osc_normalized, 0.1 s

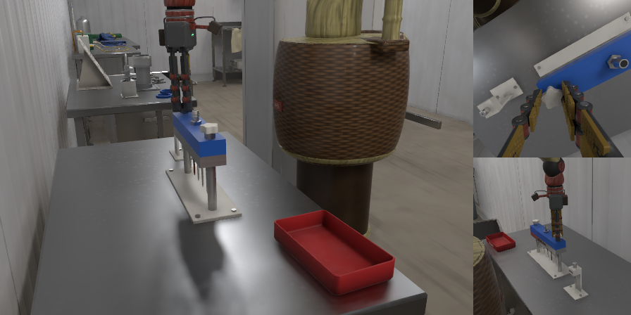R 509 175 187, 0 0 -100, 42 91 0, 33. Camera 689 1181 389, -28 -91 -32, -96 30 -2

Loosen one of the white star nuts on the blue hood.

[-0.001, -0.003, 0.000, 0.000, 0.003, 0.342, 0.57]
